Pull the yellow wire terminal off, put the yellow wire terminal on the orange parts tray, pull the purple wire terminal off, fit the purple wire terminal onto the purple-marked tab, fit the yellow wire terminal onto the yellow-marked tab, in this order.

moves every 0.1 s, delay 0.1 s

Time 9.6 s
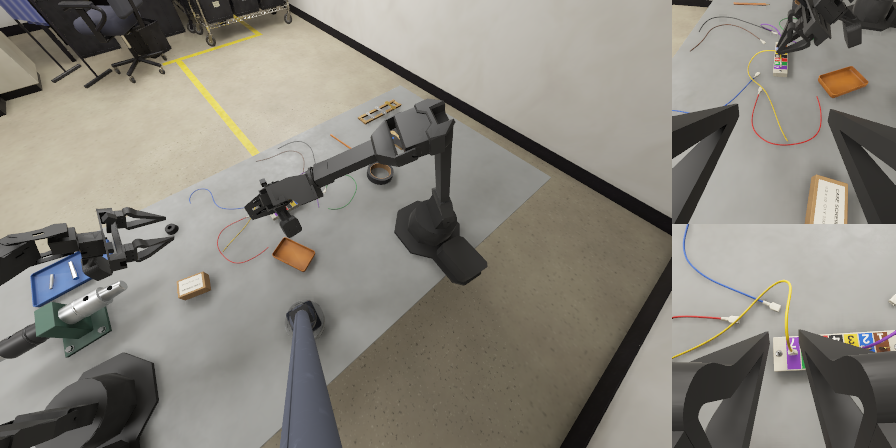C560 R450649359469583547583499556017 L400618318570551550560498420066

R503518503500501499500
R500511504
R499505505
hold
R499498504
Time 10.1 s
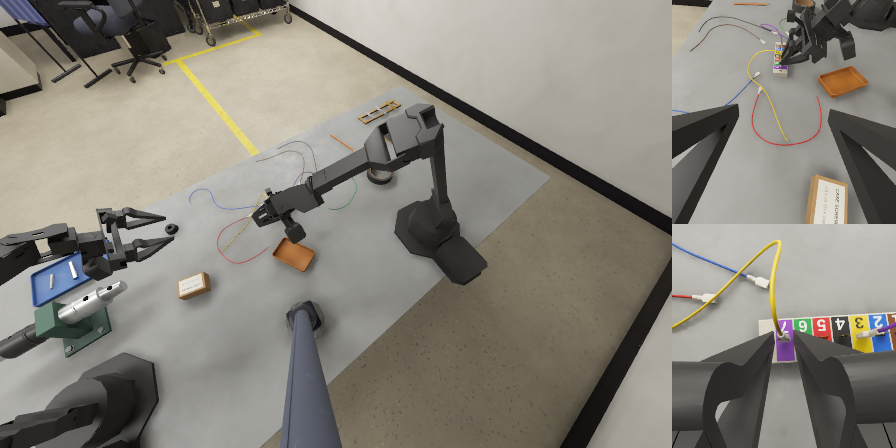C560 R452657359473584547583496556014 L400618318570551550560498420066

hold
hold
R498496503501500502486
hold
R498495502
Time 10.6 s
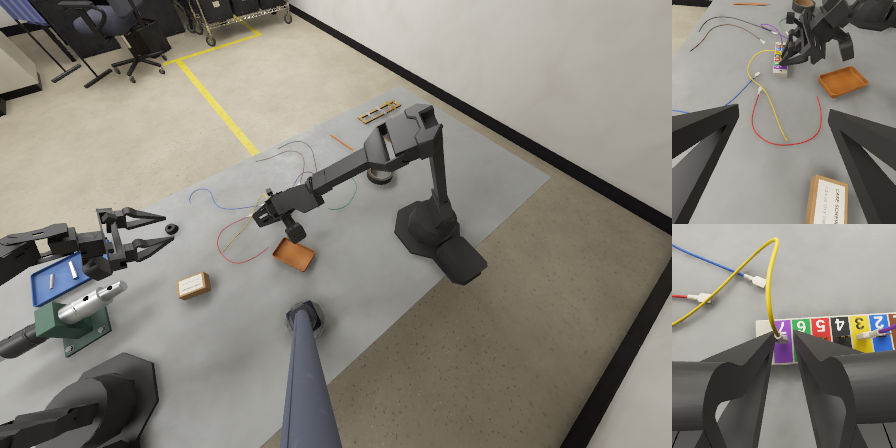C560 R452658359472584547583496556010 L400618318570551550560498420066

R499496503500501501500
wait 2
R491474501500500506500
R484455499500500511500
R481444499500499513500
R480437499500499514500
R483446499
R490464499500499506500
